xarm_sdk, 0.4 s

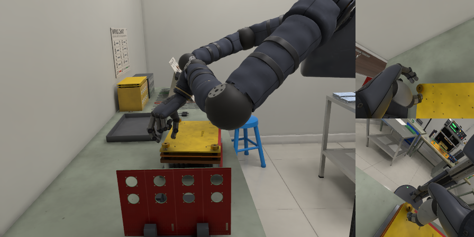R 440 -30 139, 0 -1 -100, -87 -49 1, 36, tips 15 21 125, 24 72 125, 6 73 125, -10 40 66, -21 39 60. L 483 286 136, 0 0 -100, -64 -76 -1, 36, tips 15 -21 124, 24 -72 125, 6 -73 125, -10 -40 66, -21 -39 59. Base. Camera 17 994 448, 49 -82 -29, -87 -49 -5
right.set_servo_cartesian([439.6, -29.6, 139.2, 179.6, -0.1, -60.4])
right.set_gripper_position(321)
right.move_thumb(14.6, 21.2, 124.5)
right.move_index(24.0, 72.2, 125.2)
right.move_middle(6.4, 72.6, 125.4)
right.move_ring(-9.8, 40.2, 66.0)
right.move_little(-21.2, 39.4, 59.8)
left.set_servo_cartesian([483.2, 285.9, 136.0, -179.7, 0.0, -40.1])
left.set_gripper_position(319)
left.move_thumb(15.3, -21.1, 124.3)
left.move_index(23.6, -71.7, 125.0)
left.move_middle(6.3, -72.5, 125.1)
left.move_ring(-10.0, -39.8, 65.7)
left.move_little(-21.4, -39.0, 59.4)
base.move(0.0, 0.0, 0.0)

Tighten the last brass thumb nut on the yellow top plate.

right.set_servo_cartesian([440.0, -28.6, 137.2, 179.7, -0.2, -60.2])
right.set_gripper_position(322)
right.move_thumb(14.8, 21.1, 124.5)
right.move_index(24.1, 71.6, 125.2)
right.move_middle(6.2, 71.9, 125.4)
right.move_ring(-9.9, 40.2, 65.6)
right.move_little(-21.8, 39.4, 59.0)
left.set_servo_cartesian([483.3, 285.5, 136.5, -179.7, 0.0, -40.1])
left.set_gripper_position(315)
left.move_thumb(14.9, -21.8, 124.6)
left.move_index(23.6, -71.8, 125.0)
left.move_middle(6.2, -71.9, 125.2)
left.move_ring(-10.0, -39.8, 65.2)
left.move_little(-20.7, -39.1, 59.0)
